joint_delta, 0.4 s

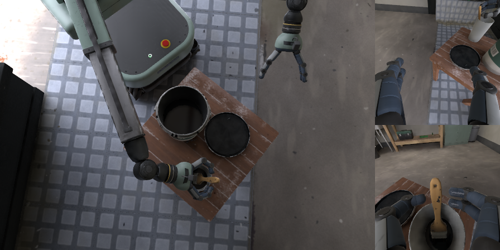R joints 19 80 259 65 -60 4, 844 -238 609, 66 60 -45, 67 -74 -1, 40, tips 0 -29 130, 12 27 130, -12 27 130. L joints 16 84 136 53 -62 13, 726 188 644, 60 -56 -57, -69 -73 0, 126, tips 0 75 145, 12 -74 147, -12 -74 147. Torso joints 332. Camera 799 -328 1660, -15 14 -98, 64 77 1

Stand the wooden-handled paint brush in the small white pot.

R506506494497492504525t500489510i500520516m500520516 Li500500500m500500500
